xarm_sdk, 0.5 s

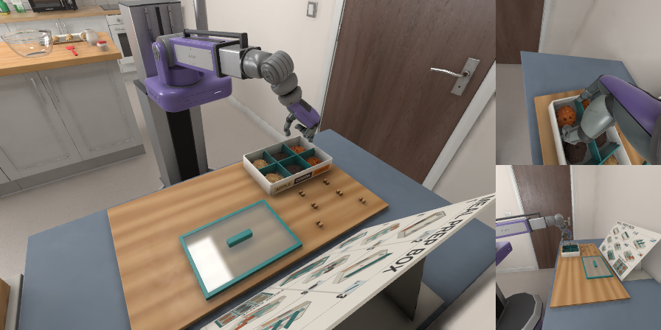R 655 105 84, -17 -1 -99, 78 60 -14, 32, tips 17 10 122, 15 81 123, 7 33 76, -8 29 69, -17 31 61. Base. Camera 1093 -429 511, -62 47 -63, 60 80 0
arm.set_servo_cartesian([654.9, 105.3, 83.9, -172.0, -5.3, 126.9])
arm.set_gripper_position(293)
arm.move_thumb(16.7, 9.6, 121.8)
arm.move_index(15.3, 80.8, 123.2)
arm.move_middle(6.8, 32.5, 76.1)
arm.move_ring(-7.9, 29.3, 69.3)
arm.move_little(-16.9, 30.6, 61.3)
base.move(0.0, 0.0, 0.0)

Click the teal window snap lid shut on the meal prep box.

arm.set_servo_cartesian([655.1, 105.1, 89.9, -172.0, -5.4, 126.9])
arm.set_gripper_position(317)
arm.move_thumb(15.5, 9.8, 121.8)
arm.move_index(15.3, 83.4, 123.2)
arm.move_middle(6.3, 35.5, 85.2)
arm.move_ring(-9.0, 30.9, 76.5)
arm.move_little(-18.0, 32.2, 70.3)
base.move(0.0, -0.1, 0.0)
